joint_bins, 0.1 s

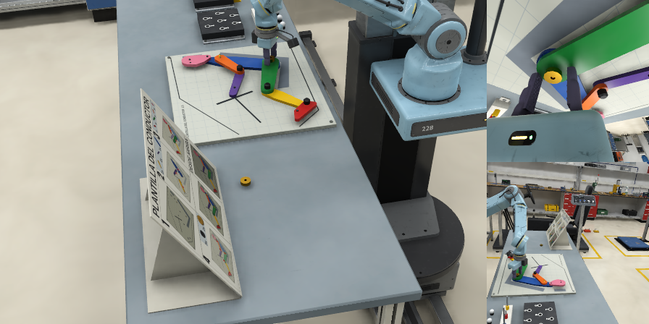R joints 87 56 -54 111 47 58 -69, -207 -396 46, 1 0 -100, 83 -55 0, 42. Torso joints 518. Base. Camera 1469 -710 1061, -76 10 -64, 17 98 -5

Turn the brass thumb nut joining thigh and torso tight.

134 123 137 129 123 119 102 150 128 128 128 128
